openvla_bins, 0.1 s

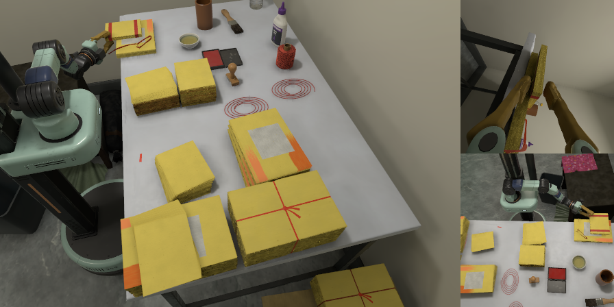R -509 -476 1214, 32 -76 57, -1 -60 -80, 26. Camera 717, 0 -59 -80

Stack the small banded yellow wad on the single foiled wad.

119 129 127 128 128 128 65
